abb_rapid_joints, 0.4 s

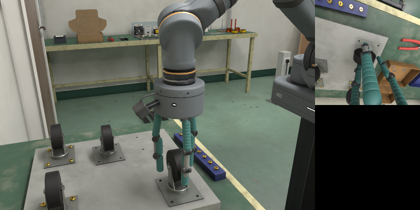R joints -55 51 40 86 -17 63 109, 568 165 867, 0 0 -100, -85 52 0, 66. Torso joints 694. Base. Camera 754 651 1215, -26 -90 -36, -96 29 -2
MoveAbsJ [-55.5,50.6,39.6,86.3,-17.1,63.1,109.1], vmax, fine, tool0;
g_MoveTo 66.4;
Set_torso [694.1];
Set_base [0.0,0.0,0.0];

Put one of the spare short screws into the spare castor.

MoveAbsJ [-51.0,46.3,27.7,89.3,-20.5,74.1,86.4], vmax, fine, tool0;
g_MoveTo 26.4;
Set_base [0.0,-0.2,0.0];
